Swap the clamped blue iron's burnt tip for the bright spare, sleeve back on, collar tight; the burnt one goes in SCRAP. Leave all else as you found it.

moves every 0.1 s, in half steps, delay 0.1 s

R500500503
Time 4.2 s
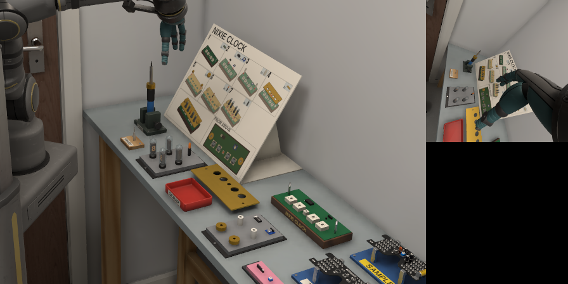C527 R484632607500600500525500597081t513490603i520589604m505590605e406600563

hold
Ri501500500
Rm501500500
Ri502500500m502500500
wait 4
R500500503i500499500
R498504513500504500500t500506501i500491501m500494500
R494508528500510500500t500511501i500486501m500488500
R487518558500520500500t500512501i500486501m500488500
R482526586500530500500t500512500i500488500m500488500
R477536609500540500500t500511500i500489500m500488500
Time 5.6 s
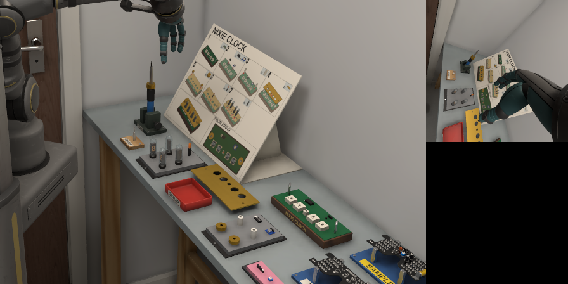C527 R483633612500600500532500595064t513500605i520575606m505578605e404599564

R473540624500546500500t500512500i500489500m500488500
R470544632500548500500t500512500i500496500m500488500
R471544635500550500500t500504500i500495500m500495500
R471544635500550500500t500503500m500496500
R471544635500550500500t500499500i500499500m500499500
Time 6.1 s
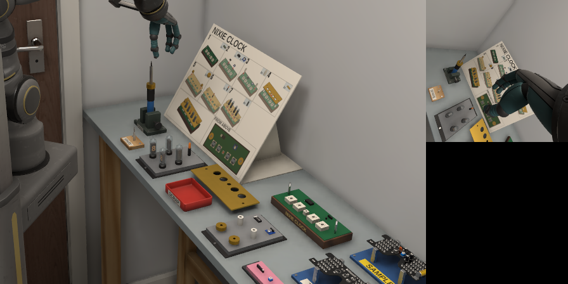C527 R477642638500600499561501579037t513514605i520563606m505564605e397595574

R469546634503548500500t501513498i500494499m500493498
R469544634503548500500t500502500i500499500m500499500
R470544632503548500500t500509498i500495499m500495499
R472540626503546500500t499497501i500502500m500502501
R476536611503540500500
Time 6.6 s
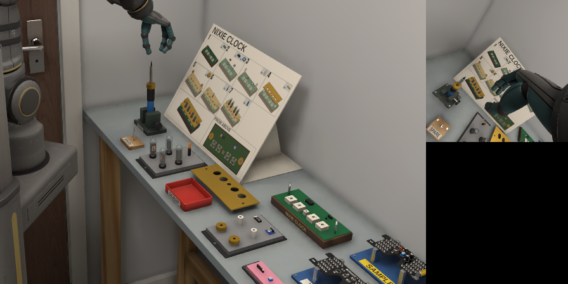C527 R471651665500600499585501553026t513521604i520559605m505559605e398592590

R480530592503534500500t500496501
R486520564500526500500
R491514543500518500500m500501500
R495506524
hold
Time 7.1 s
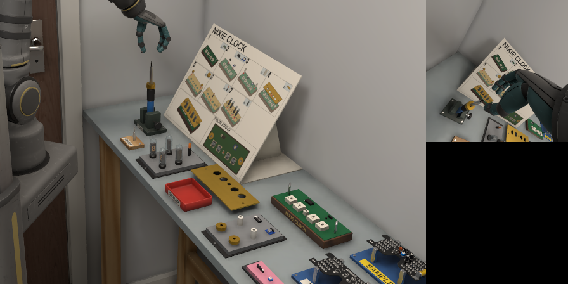C527 R468656680500600499594500535031t513517605i520561605m505561605e403592604

R500500503
hold
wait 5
R502508497500504500500
R504518495500510500500
R504540495500520500500
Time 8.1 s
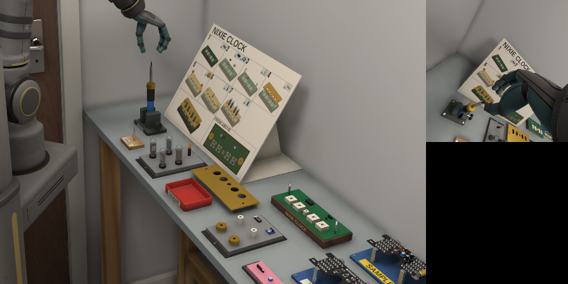C527 R467657681500600500594500533031t513517605i520561605m505562605e404593605

R502558497500528500500
R501572498500536500500
R501578498500538500500
R501576498500538500500
R501570498500534500500
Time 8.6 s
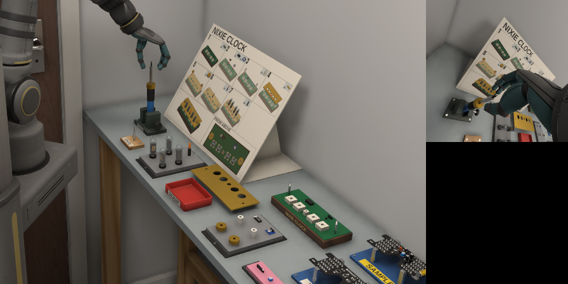C527 R468670681500600500599500511032t513517605i520561605m505562605e406594610

R502556501500528500500
R502544501500522500500
R500532500500516500500
R500524500500516500500
R500514500500526500500
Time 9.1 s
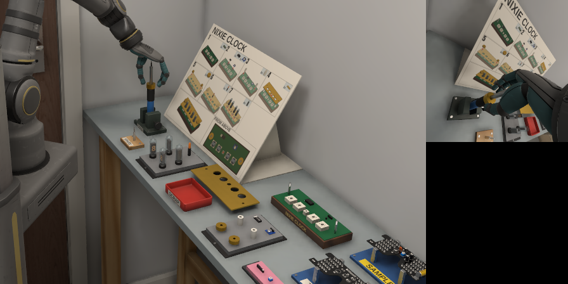C527 R468680681500600500600500493032t513517605i520561605m505562605e408597618

R502506501500542500500
R502502501500552500500
R502500501500556500500
R500500500500558500500
R500500500500556500500
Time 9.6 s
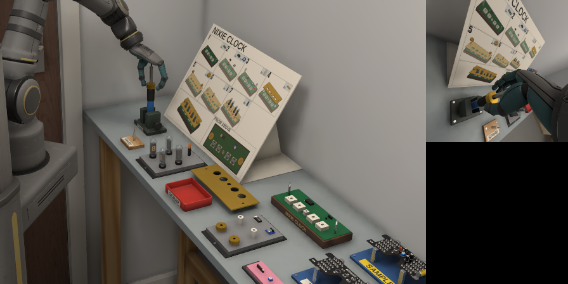C527 R468682681500600500593500463032t513517605i520561605m505562605e409600625

R499500502500540500500
hold
hold
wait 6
Rt500506500i500496500m500495500
R501500498
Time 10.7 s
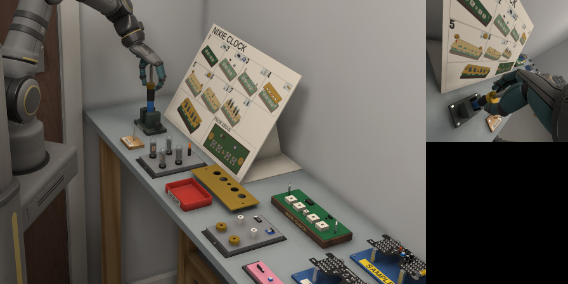C527 R468682681500600500582500443032t513517605i520561605m505562605e411603630

Ri500496500m500495500
Rt500505500i500496500m500495500
Rt500499500i500496500m500495500
Rt500499500i500496500m500495500
Ri500495500m500495500
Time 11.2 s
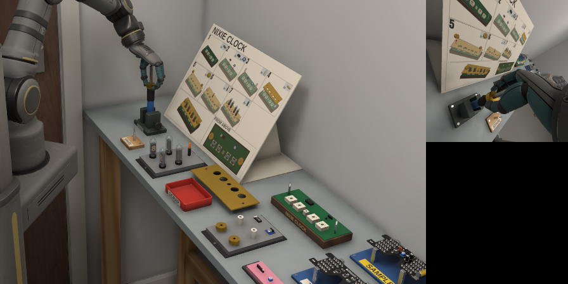C527 R468682681500600500582500443020t513522605i520555605m505555605e411603630

Ri500495500m500500499
Rt500506499i500499500m500498499
Rt501515496i499496498m500494497
Rt501518495i499495498m500492497
Rt501516495i499494497
Ri499493498m499491497
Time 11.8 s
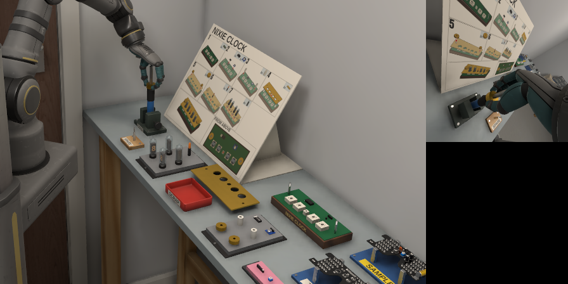C527 R468682681500600500582500443016t513524604i520553605m505552605e411603630

hold
R502500501500494500500
R502500501500484500500
R500500500500466500500
R500500500500448500500
R501500498500436500500
R503500500500428500500
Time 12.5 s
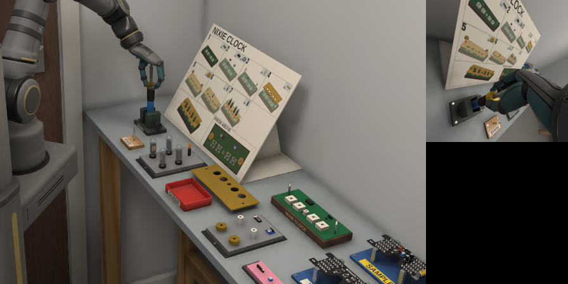C527 R468682681500600500592500461015t514524604i520553605m504551605e410601627

R502500501500426500500
R500500500500426500500t499516495i498492497m501493497
R500500500500426500500t499519494i498491497m501492496
R500500500500426500500t499515496i499493498m501493497
R500498500500440500500t499517494i499492497
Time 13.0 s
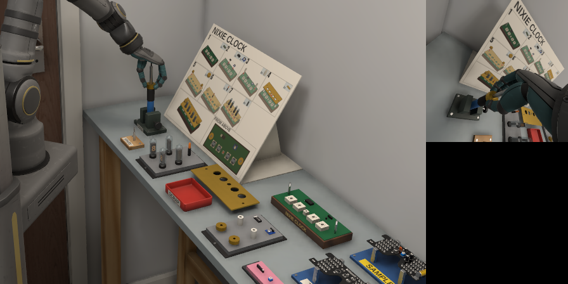C527 R468682681500600500599500514016t514524604i520553605m505551605e408596617

R500498500500462500500t500518494i498491497m499491496
Rt500519494i498490497
Rt500520493m499490495
Rt500516495i498491497m500491496
Rt499514496i498492497m500492497
R500500500500498500500t499513496m500493497
R500500500500482500500t499512497i499493498m500494498
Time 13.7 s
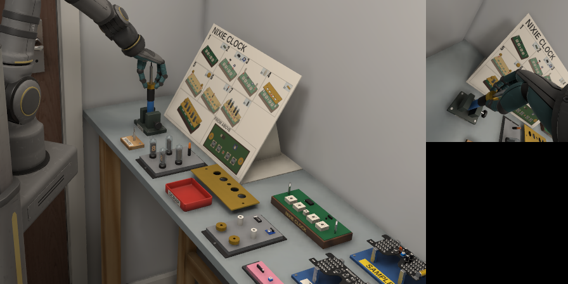C527 R468682681500600500594500535015t514524604i520553605m505552605e407595612

R501500498500462500500t499511497i499494498
R501500498500444503500
R500500500500434503500t499510497
R500500500500432500500t499511497
R501500498500430500500t499512497i499492498m500493497
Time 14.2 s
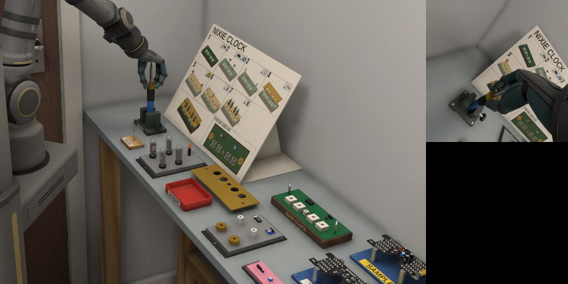C527 R468682681499600500581501559016t513524604i520553605m505552606e408594609

R501500498500428500500t499513496
R501500498500424500500
R500500500502422501500
R500500500502410501500t499511497i498491497e569518476
R500500500502392501500
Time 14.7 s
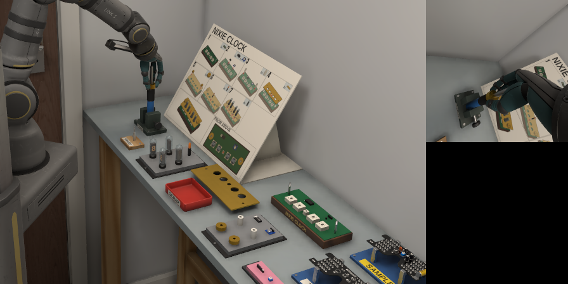C527 R468682681500600499541501591015t513525604i521554605m505552606e415595605

R500498500502376501500
R500498500503366502500
R501498498502364501500
R501500498502366501500
R501500498500366500500
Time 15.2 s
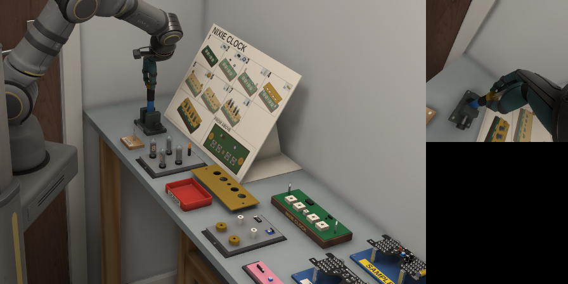C527 R468682681500600500458500591016t513524604i520553605m505552606e435604604

R501500498500368500500
R501500498499368502500
R501500498497368500500
R501500498497384500500
R501500498498408499500
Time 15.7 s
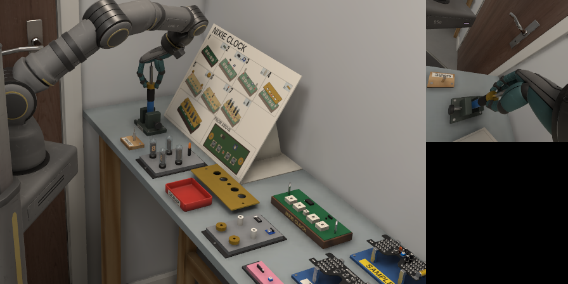C527 R468682681500600501401500517016t512524604i520553605m504552606e448622618

R501500498500442500500
R501500498500470500500
hold
hold
hold
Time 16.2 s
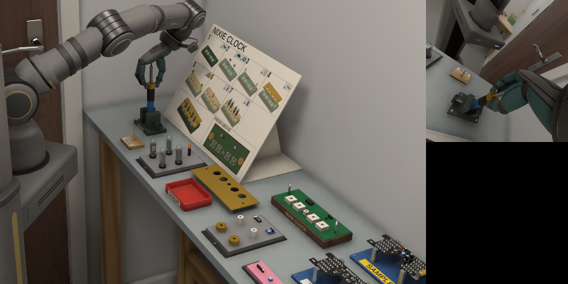C527 R468682681500600500404500473016t512524604i520552605m504552606e448629627

R501500498500508500500t501508498i499495499m500495498
R503500500500520500500t500502500i500499500m500499500
R503498500500540500500t500499500i500501500m500501500
R503500500500562500500t500499500i500502500m500501500
R501500498500592500500t501498500i500502500m500502500
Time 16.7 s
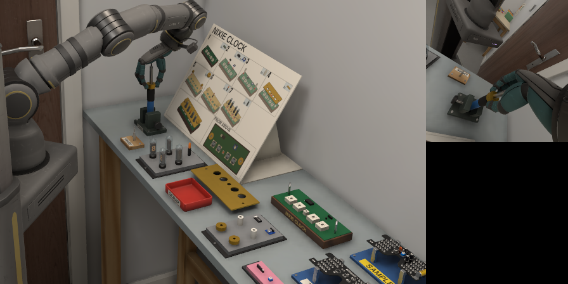C527 R468682681500600500402500482018t511523605i521553605m504554606e448628625

R500498500500616500500t501497500i500502500m500502500
R500498500500632500500t501495500i500505500m500506499
R500498500500638500500i499505500m501506499
R500498500502640501500t500498500m501504499
R500498500502640501500m501501500
